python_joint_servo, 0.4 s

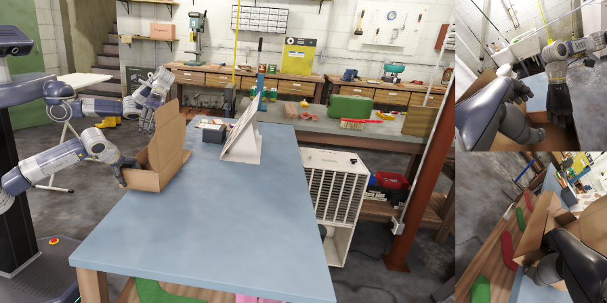R joints 22 76 -64 77 90 -76 -47, 534 4 24, 18 4 -98, -5 100 4, 5, tips 16 38 123, 21 57 124, 4 58 123, -13 58 121, -27 62 109. L joints 27 94 -49 55 109 -91 -26, 565 86 215, -13 -31 -94, -41 88 -24, 63, tips 15 -8 125, 21 -86 125, 4 -86 125, -12 -87 122, -27 -89 109. Torso joints 395. Base. Camera 1120 -826 575, -23 90 -38, 96 27 7
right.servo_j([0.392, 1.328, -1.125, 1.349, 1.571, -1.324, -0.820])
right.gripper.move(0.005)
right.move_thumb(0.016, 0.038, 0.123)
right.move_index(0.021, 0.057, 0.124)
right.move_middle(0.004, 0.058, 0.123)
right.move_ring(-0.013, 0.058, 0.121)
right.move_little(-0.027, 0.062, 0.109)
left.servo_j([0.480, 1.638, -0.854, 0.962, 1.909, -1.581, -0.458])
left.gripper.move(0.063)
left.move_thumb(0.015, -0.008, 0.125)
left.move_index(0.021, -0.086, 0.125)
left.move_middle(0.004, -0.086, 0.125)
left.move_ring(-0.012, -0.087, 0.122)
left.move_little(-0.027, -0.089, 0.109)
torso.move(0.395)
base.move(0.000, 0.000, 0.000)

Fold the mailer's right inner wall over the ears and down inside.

right.servo_j([0.393, 1.327, -1.125, 1.350, 1.569, -1.322, -0.820])
right.gripper.move(0.000)
right.move_thumb(0.015, 0.051, 0.117)
right.move_index(0.020, 0.051, 0.122)
right.move_middle(0.005, 0.054, 0.122)
right.move_ring(-0.012, 0.054, 0.119)
left.servo_j([0.358, 1.691, -0.949, 0.895, 1.791, -1.614, -0.627])
left.gripper.move(0.064)
left.move_index(0.021, -0.085, 0.125)
left.move_ring(-0.012, -0.086, 0.122)
